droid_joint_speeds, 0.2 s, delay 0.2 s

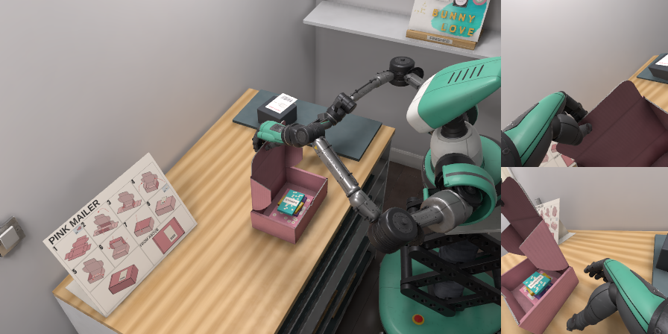R joints 90 66 -75 124 65 -39 89, 539 -66 949, 5 77 -64, 100 -7 0, 93, tips 15 -7 124, 21 101 125, 4 100 125, -12 101 122, -27 98 105. L joints 126 49 -81 91 87 -56 16, 649 136 1151, 37 -16 -91, -78 47 -40, 0, tips 16 -41 123, 22 -54 125, 5 -52 124, -12 -49 121, -27 -50 109. Torso joints 155. Base. Camera 392 1278 2173, 19 -70 -69, -98 -19 -8

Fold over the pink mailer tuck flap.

[0.00, 0.00, 0.00, 0.01, -0.01, -0.01, 0.01, 0.04, 0.000, 0.000, 0.000, 0.000, 0.000, 0.000, 0.000, 0.000, 0.000, 0.000, 0.000, 0.000, 0.000, 0.000, 0.000, -0.25, 0.50, 0.03, 0.66, -0.79, 0.66, 0.59, 1.00, -0.005, 0.003, 0.000, 0.002, 0.007, -0.005, 0.000, 0.000, 0.000, 0.000, 0.000, 0.000, 0.000, 0.000, 0.000, 0.000, 0.000, 0.000, 0.00]
